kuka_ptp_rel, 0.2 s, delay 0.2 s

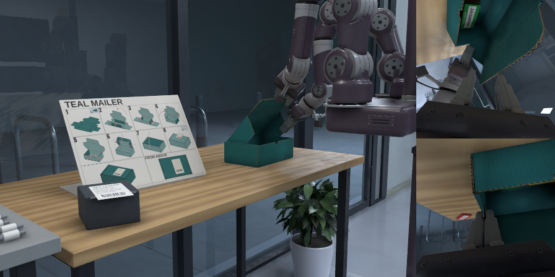R joints -19 18 44 119 19 -46 -1, 443 -110 896, 72 0 -70, -2 100 -2, 6. L joints -12 -4 37 139 -35 -52 -38, 374 16 1028, 62 -60 -51, 75 26 61, 38. Torso joints 706. Base. Camera -424 1322 1102, 66 -74 -14, -75 -66 -1

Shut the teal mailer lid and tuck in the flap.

R: GRIP(0.3)
L: PTP_REL {A1 1.61, A2 1.64, A3 -2.44, A4 -2.24, A5 -9.07, A6 1.53, A7 0.36}
L: GRIP(40.5)
